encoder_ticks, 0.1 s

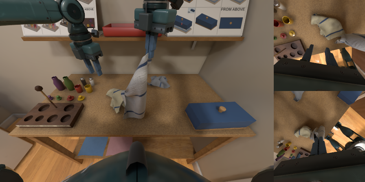R joints 143 12 -121 79 -38 87 -84, 445 -45 395, 4 1 -100, -70 -71 -4, 2. L joints 130 37 -118 92 120 -85 19, 485 190 302, 5 -4 -100, -46 -89 1, 40. Torso joints 335. Base. Head 0 41. Camera 113 0 511, 75 0 -66, 0 -100 0
3680,2182,671,2948,1614,3040,1094,2,3524,2472,710,3090,3412,1083,2262,40,335,0,0,2048,2049,2519

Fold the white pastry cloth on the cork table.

3691,2179,687,2961,1575,3031,1043,0,3535,2511,721,3129,3401,1088,2228,40,336,0,0,2048,2049,2519
